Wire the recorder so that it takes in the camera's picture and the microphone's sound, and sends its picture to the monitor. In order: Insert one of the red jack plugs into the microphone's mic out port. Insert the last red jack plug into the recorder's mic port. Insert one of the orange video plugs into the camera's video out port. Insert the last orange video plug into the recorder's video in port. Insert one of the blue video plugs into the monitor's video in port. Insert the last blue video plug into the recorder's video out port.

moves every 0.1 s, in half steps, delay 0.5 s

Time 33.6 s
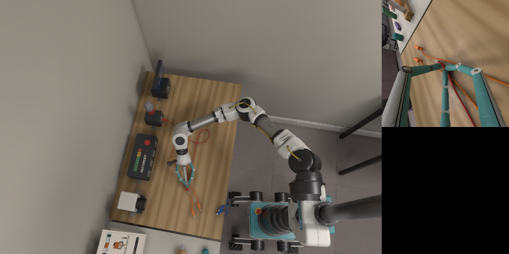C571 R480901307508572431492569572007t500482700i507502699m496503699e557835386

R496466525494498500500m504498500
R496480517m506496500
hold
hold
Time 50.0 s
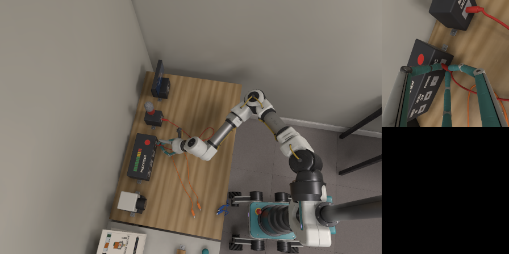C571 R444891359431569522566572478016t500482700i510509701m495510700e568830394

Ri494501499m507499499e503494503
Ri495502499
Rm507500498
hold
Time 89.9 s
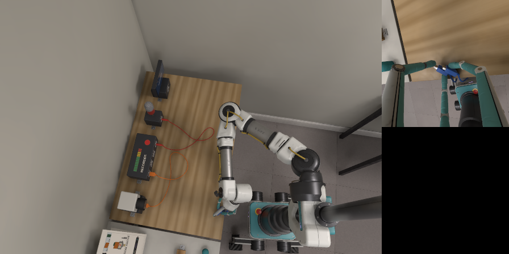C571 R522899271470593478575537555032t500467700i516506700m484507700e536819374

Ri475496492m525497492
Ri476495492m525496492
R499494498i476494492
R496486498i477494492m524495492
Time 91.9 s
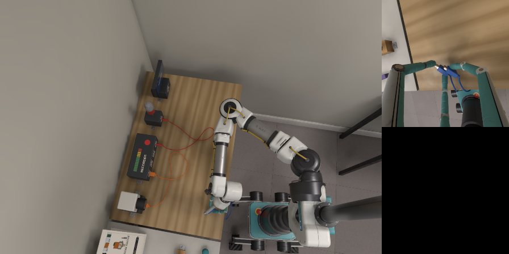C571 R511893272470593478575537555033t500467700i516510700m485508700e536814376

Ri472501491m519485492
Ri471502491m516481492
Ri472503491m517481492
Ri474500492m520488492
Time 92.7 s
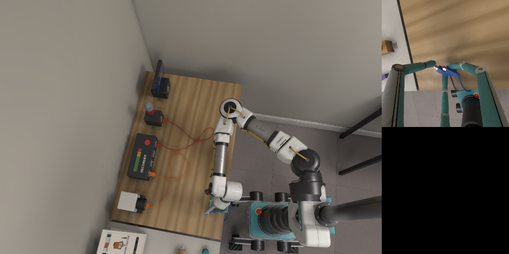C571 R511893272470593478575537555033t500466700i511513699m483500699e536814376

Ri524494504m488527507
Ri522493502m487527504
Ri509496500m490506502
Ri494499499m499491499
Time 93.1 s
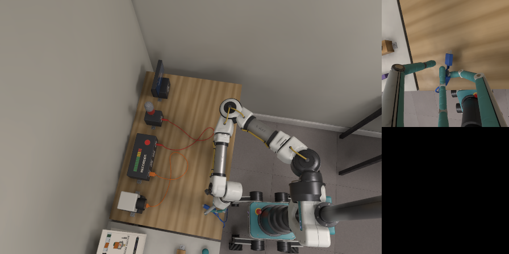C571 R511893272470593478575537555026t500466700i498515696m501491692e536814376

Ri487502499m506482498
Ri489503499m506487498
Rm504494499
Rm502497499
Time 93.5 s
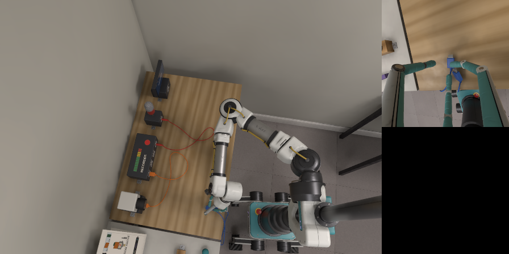C571 R511893272470593478575537555049t500466700i527506701m482526702e536814376

hold
hold
R493498498500502500500
R482498500500504500500
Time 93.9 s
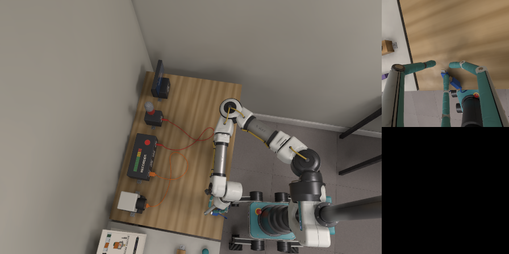C571 R511893272470593478575537555033t500466700i515508700m485509700e536814376

R464500502500508500500
R449500505500512500500
R434500507500516500500e496494495
R423500509501518502500e492490494
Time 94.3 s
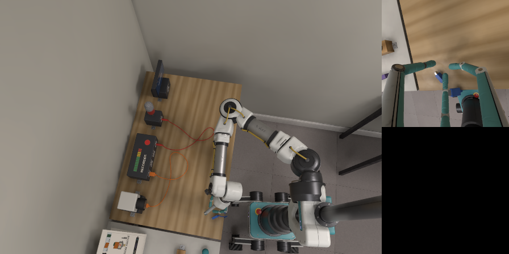C571 R511893272470593478575537555031t500466700i514508700m486508700e536814376

R417500509501520502500
R419500508500520503500
R417498509498520501500
R419498510500520500500
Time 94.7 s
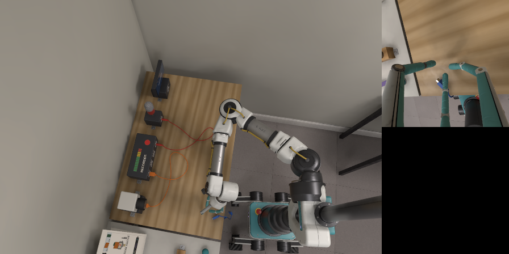C571 R504894273469593480578537551031t500466700i514508700m486508700e535814375

R419498508500520500500
R419500508501518502500
R422502508500518503500
R427506508500516503500
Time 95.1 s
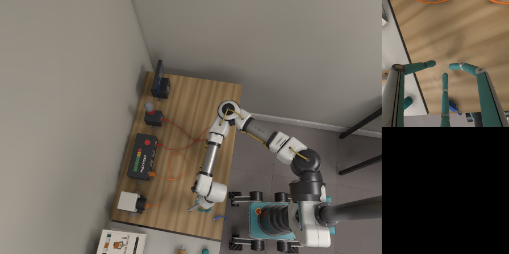C571 R489894276467593484583537541031t500466700i514508700m486508700e533813372

R446514505500512503500e488504484
R464520502
R482520500501504502500
R492518499
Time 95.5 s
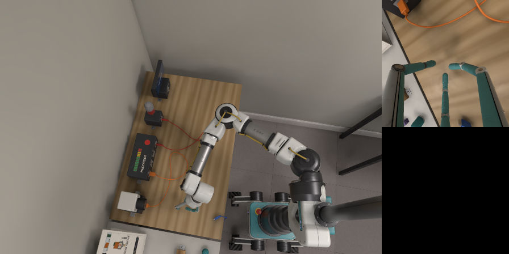C571 R473894278465593488588537531031t500466700i514508700m486508700e530814368

hold
hold
hold
hold
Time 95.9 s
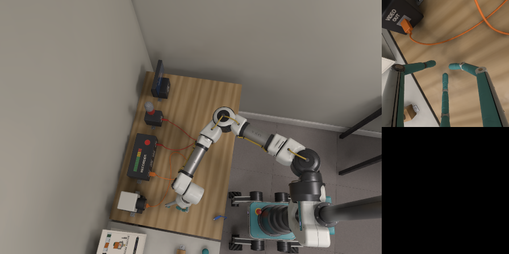C571 R464897279464593490589537525031t500466700i514508700m486508700e528815365

hold
hold
hold
hold
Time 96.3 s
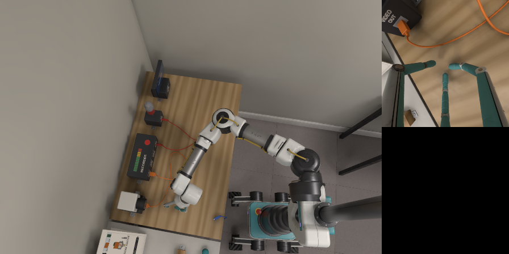C571 R463899279464593491589538524031t500466700i514508700m486508700e527816365

R502498499
hold
hold
hold
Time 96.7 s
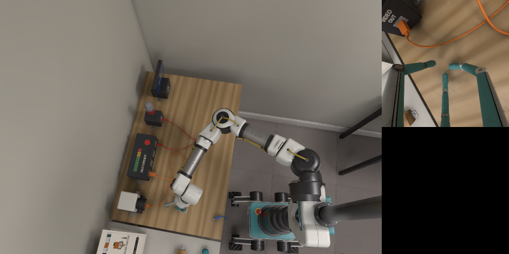C571 R463899279464593491589538524031t500466700i514508700m486508700e527816365

hold
hold
hold
hold
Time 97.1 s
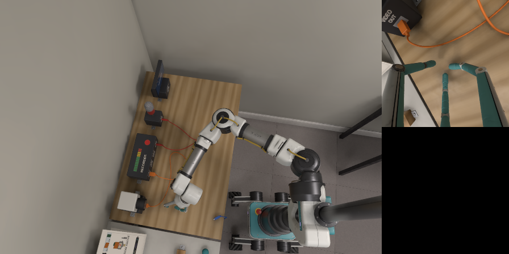C571 R463899279464593491589538524031t500466700i514508700m486508700e527816365

hold
hold
hold
hold
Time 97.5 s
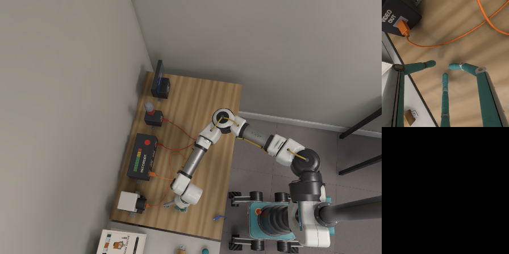C571 R463899279464593491589538524031t500466700i514508700m486508700e528816365

hold
hold
hold
hold
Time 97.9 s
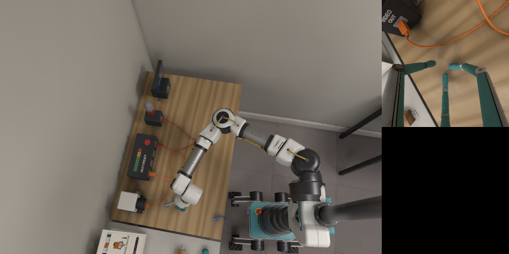C571 R463899279464593491589538524031t500466700i514508700m486508700e528816365

R509486498t500507500i509505500m491506500
R517472498
R536450495
R557438489500498500500
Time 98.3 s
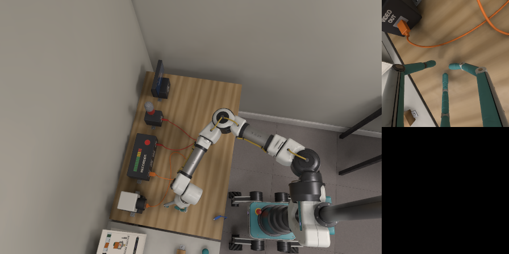C571 R463899279464593491589538524031t500466700i514508700m486508700e527816365

R586444477498492501500m499500500
R613462465498488501500
R629482456498486501500e505494506
R633490452501486502500e497498497
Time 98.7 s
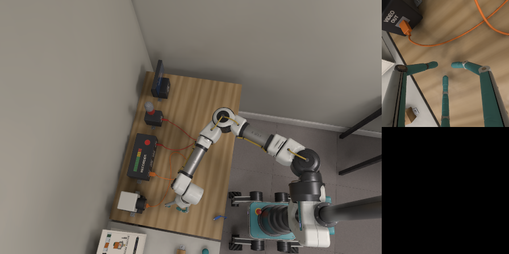C571 R465895279464593490589538524039t500473700i522513700m478513700e528814366

R635494450501484502500e491500489
R633496452500484503500
R624502460498488501500
R608508469500492500500
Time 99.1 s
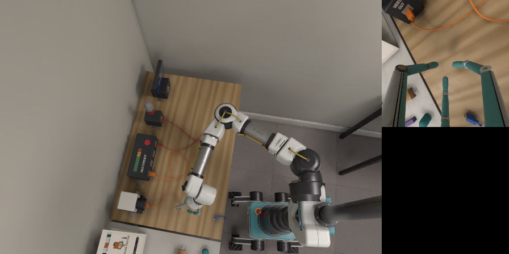C571 R483888274463592487587539529040t500473700i523513700m477513700e530811369

R581512480
R552512489500496500500
R527508495
hold
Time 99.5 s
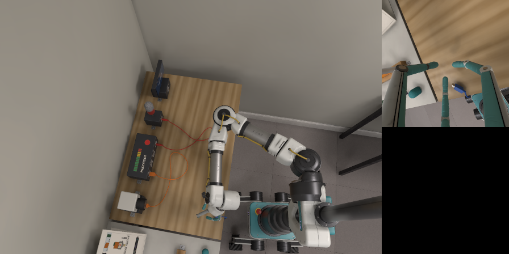C571 R507887265462591484583541537040t500473700i523513700m477513700e527812365

R504500499
hold
hold
R502508499
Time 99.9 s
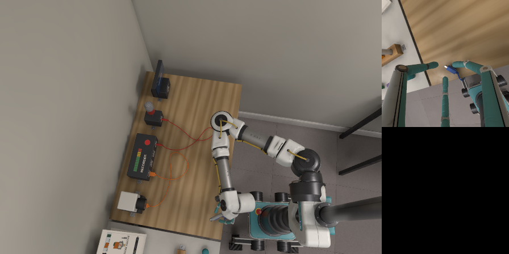C571 R518889263463591482582541539040t500473700i523513700m477513700e526816361

R500518497502500499500e503504503
R502530496502498499500e504510505
R502536496e505514503
R502534496500498500500
R502528496
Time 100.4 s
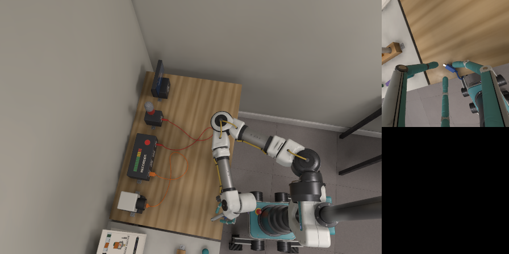C571 R519890263463591482582541539040t500473700i523513700m477513700e526817362

R499520496
R500516497
R500510497
hold
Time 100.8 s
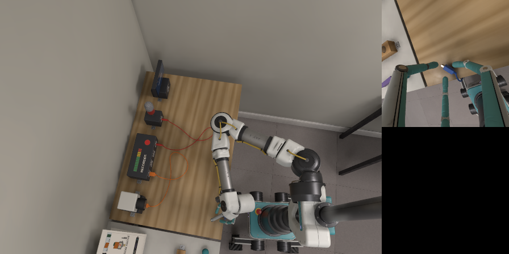C571 R519896263464592483582540540040t500473700i523513700m477513700e526819361

hold
hold
Ri488493500m511493500
Ri486492499m513492499
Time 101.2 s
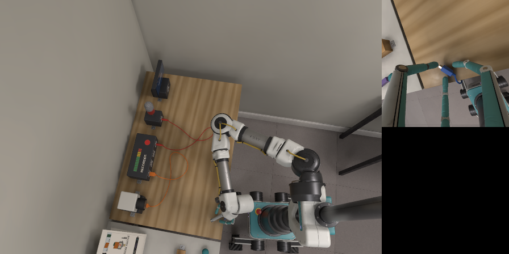C571 R518900262464592482582540540040t500473700i523513700m477513700e526821361

Ri486492499m514492499
Ri489494498m512494498
Ri488494498m513494498
Ri483492495m517493496
Ri480493493m519493494
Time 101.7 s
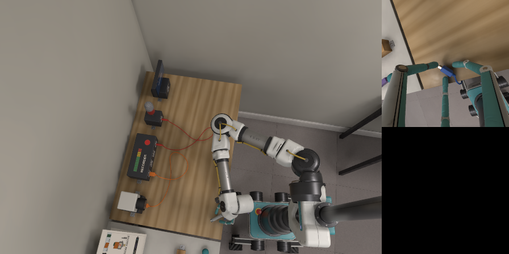C571 R518900262464592482582540540032t500473700i517510700m482510700e526821361

Ri477493491m523494491
Ri475496490m525496490
Ri474498490m526498490
hold
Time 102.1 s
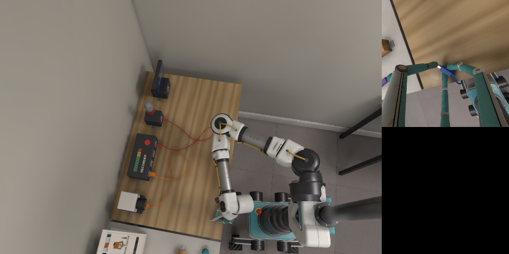C571 R518900262464592482582540540020t500472700i510504700m490504700e526821361

hold
R489496499i491498497m509498497
R476494500i486497494m515497494
R460488500i482497493m518497493
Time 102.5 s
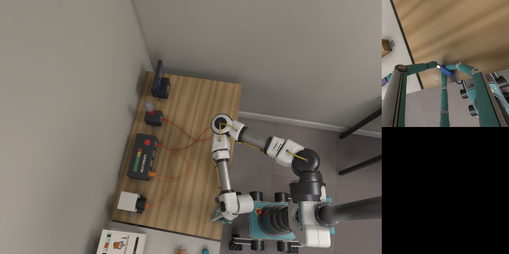C571 R518900262464592482582540540019t500472700i509503700m490503700e526821361

R452480503500498500500i477496491m523497491
R450466501498494501500i475497490m526497490
R453452501498490504500i474498490m527499490
R464440502495486507500e514454531
R474432504497486508500
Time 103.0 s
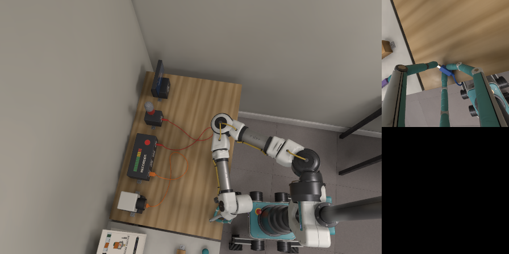C571 R516899262464592482582540540020t500472700i510503700m490503700e527820362

R483438502495486507500i488496496m512496496
R489452502498490504500i482493493m517493493
R494472500i478492491m522492491
Ri476494491m524494491
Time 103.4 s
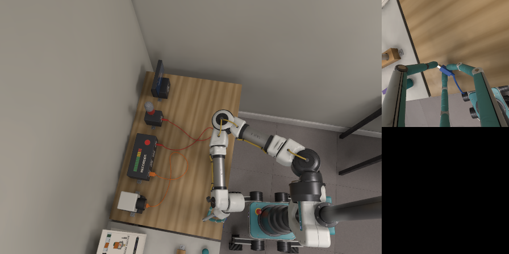C571 R507893263464591480580541543019t500472700i509504700m491504700e528814366

Ri475496490m525496490
Ri474498490m526499490
hold
hold
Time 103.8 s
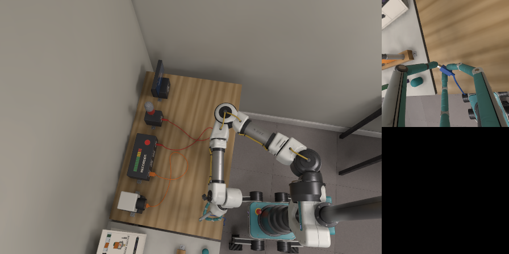C571 R503883263462589475575545548019t500472700i510503700m490503700e530808369

Ri489497496m512497496
Ri483495494m518496493
R502490499498498501500i478494492m524494491
R504480499498496501500i476495491m525496491
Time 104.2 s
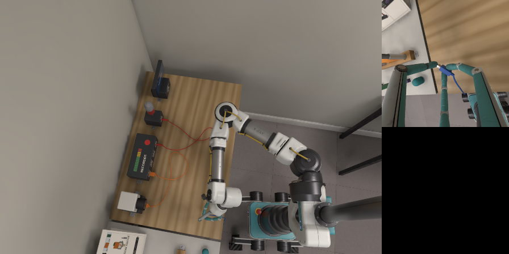C571 R503882263462589476575545549019t500472700i509503700m490503700e529808369

R508460501498494504500i475497490m526498490
R513440502497492505500i474499490m527499490
R515416502494490508500
R518394505492488509500i491497497m509497497e534448545
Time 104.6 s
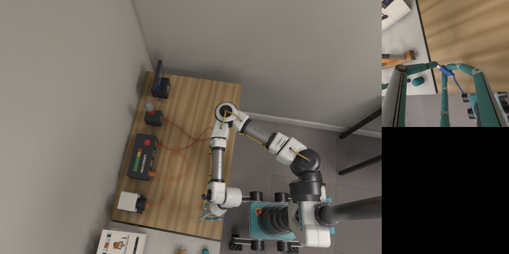C571 R503882263462589475575545549019t500472700i510503700m490503700e530808369

R522372507489486512500i485495495m514495495e544440550
R524358509488484513500i479492492m519492492e553440552
R526352509488484513500i476494491m523493491e558446553
R526350512486486515500i475496491m525495491e565448552
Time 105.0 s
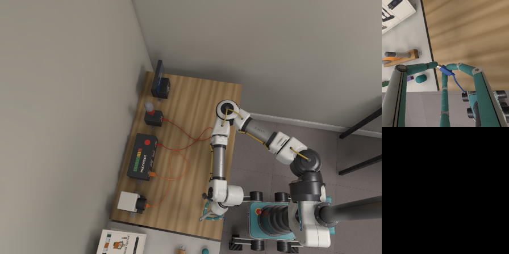C571 R504875264461588472572548551019t500473700i510504700m491504700e532804373

R528350510486488515500i474498490m526498490e565454552
R529350512485488516500e569460551
R529350512483488517500
R529352515483490517500i489497496m513498496
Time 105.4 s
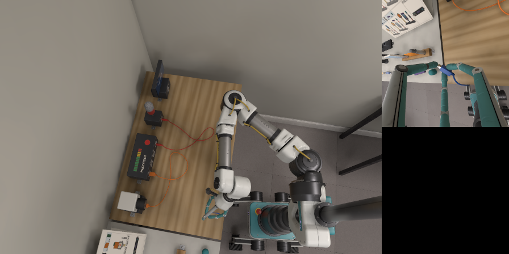C571 R507851265457582463563557553019t500472700i509502700m490502700e540793381

R529352515482492516500i484496494m519497493
R530352516482494516500i479495492m525496491
R530352516480494517500i475496491m526498491e563486532
R530352516480494517500i474497490m527499490e561484529
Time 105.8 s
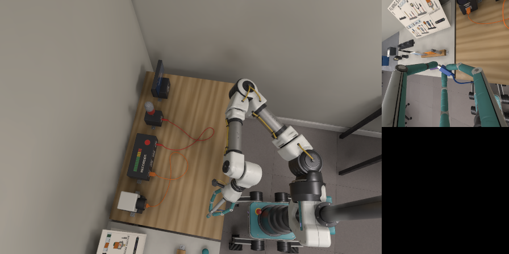C571 R512824267453574452553567552019t500472700i509503700m490503700e551784389

R530354516480494517500i473499490m528501490
R530354516480494517500
R529354517479496519500i491498497m508496497
R530354519479496519500i485497495m513489494
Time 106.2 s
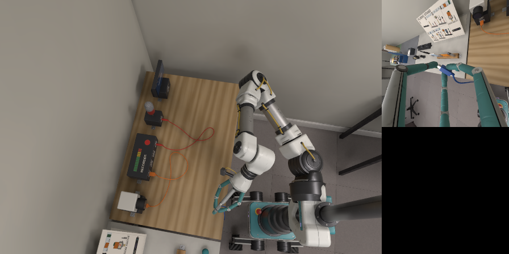C571 R517796270448563443543577547019t500472700i510503700m491503700e560780394

R531354518479496516500i479497492m516480491
R531354518479494516500i474499491m517483491e522484504
R529354517479496516500i473501490m520487491
R530354519479496519500i472503490m524494491
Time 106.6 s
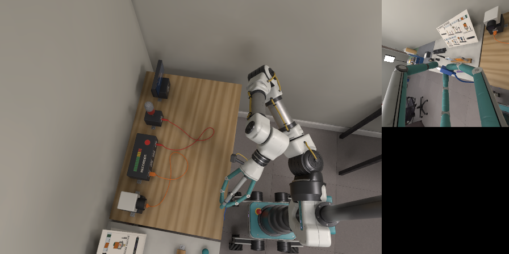C571 R521769273444550434532587538020t500473700i510503700m492510700e567776396

R531352518478496517500
R529354517478496517500
R529354517478496517500i502496500
R529354517478496517500i508485500m518502495e499470487
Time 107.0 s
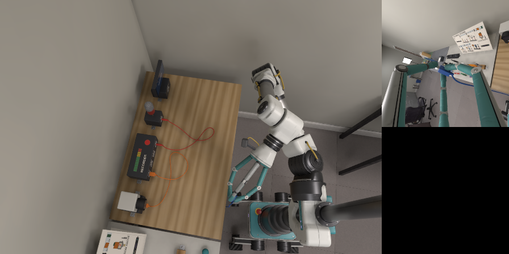C571 R526741276442535427522594527019t500472700i505499698m486499700e569772396

R529354517478494517500i511487501e501468486
R529354517475494517500i506484498
R527354516475494517500i499480495
R525354516473494518500i492476492
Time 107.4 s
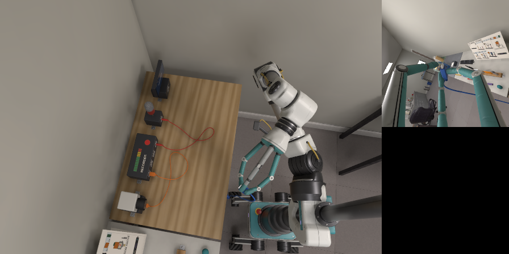C571 R531714280441519422512598515022t500473700i494513697m497489695e568766393

R523354514473492518500
R523354514471492518500
R523354514471492518500
R523354511469492519500
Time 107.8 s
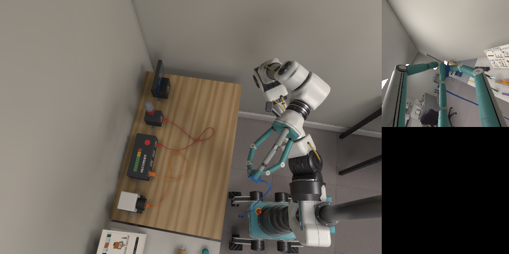C571 R536687283443502418502600501024t500473700i510506700m509486690e567758389

R522354510468490521500
R519356510466490519500
R516364510468490518500
R518374508469490516500
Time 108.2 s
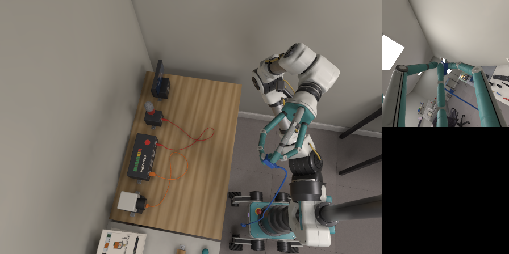C571 R540659287448482417492598484026t500473700i511500700m508482689e564750382

R515394505475492514500
R511414504479494513500
R510440502484496509500
R508460501490496506500
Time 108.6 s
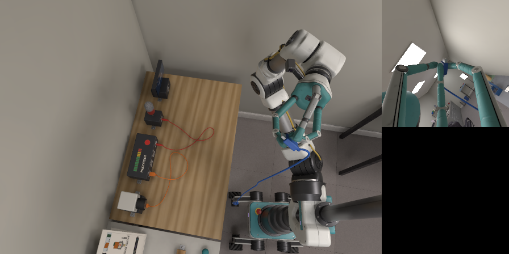C571 R544631290456461419482592465026t500473700i511500700m508482689e561741373

R507478499
hold
hold
hold
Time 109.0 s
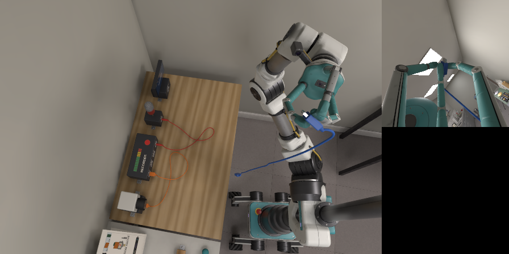C571 R546612291464446424477584451026t500473700i511500700m508482689e559736366

hold
hold
hold
R506498495
